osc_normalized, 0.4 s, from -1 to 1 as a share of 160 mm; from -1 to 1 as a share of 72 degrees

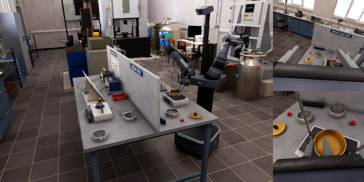R 452 -26 137, 82 -3 -57, -1 -100 3, 23. L 216 325 544, 93 -31 -18, -29 -95 12, 110. Base. Camera 2119 878 848, -70 -62 -36, -65 76 -4

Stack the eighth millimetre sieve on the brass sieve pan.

[-0.272, -0.243, 0.042, -0.077, 0.025, -0.205, 0.36, 0.000, 0.000, 0.000, 0.000, 0.000, 0.000, -1.00, 0.000, 0.000, 0.000]
